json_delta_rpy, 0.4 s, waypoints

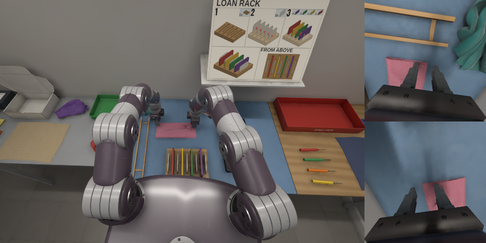R 554 -25 835, 17 0 -98, -98 -4 -17, 46. L 544 200 831, 0 0 -100, 100 4 0, 36. Base. Head 5 57. Camera 14 6 1676, 54 4 -84, 8 -100 0

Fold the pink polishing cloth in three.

{"right": {"position": {"x": 9.7, "y": 3.6, "z": 10.0}, "rotation": {"roll": -0.2, "pitch": -3.5, "yaw": 0.0}}, "head": {"pan": 0.1, "tilt": 0.0}}
